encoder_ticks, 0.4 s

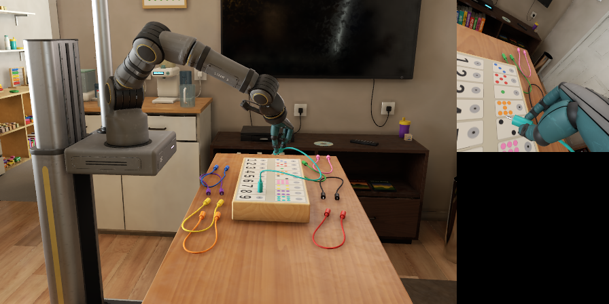R joints 55 50 49 85 3 48 -66, 538 -70 149, -11 11 -99, 70 71 0, 2, tips 13 29 104, 13 48 106, 5 38 53. Torso joints 578. Base. Camera 509 -1278 465, -10 96 -26, 100 10 0
2677,2617,2600,3018,2081,2593,1296,2,13,29,104,13,48,106,5,38,53,578,0,0,2048

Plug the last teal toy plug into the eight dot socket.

2749,2519,2630,3155,2046,2381,1212,0,15,45,98,16,31,98,5,38,53,578,0,0,2048
